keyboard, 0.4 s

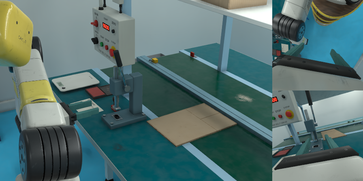R -176 701 1261, 87 1 50, 50 0 -87, 60. L -475 310 979, 0 100 0, -87 0 -50, 110. Camera 827, 0 44 90, 100 0 0

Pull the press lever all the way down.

R> a15 f18 s9
